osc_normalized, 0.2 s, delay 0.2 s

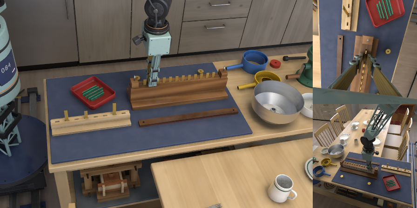R 762 64 120, 0 0 -100, -50 86 0, 18. Base. Camera 1019 -1042 1081, -14 70 -69, 96 27 8

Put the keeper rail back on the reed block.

[0.007, 0.003, 0.194, 0.000, 0.000, 0.000, 0.80, 0.000, 0.000, 0.000]
